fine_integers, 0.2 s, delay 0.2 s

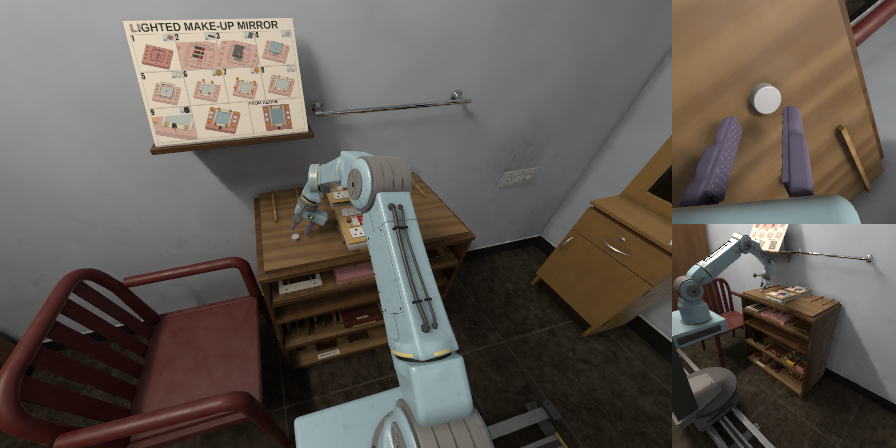R 685 133 853, -2 49 -87, 27 84 47, 35. Base. Head -14 41. Camera 22 164 1436, 73 -19 -66, -25 -97 0
68534,13304,85337,-4011,-29245,-7637,3536,0,0,0,-2496,7200

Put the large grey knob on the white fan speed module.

67958,13517,84983,5643,-30860,-5371,3535,1,8,0,-2516,7222
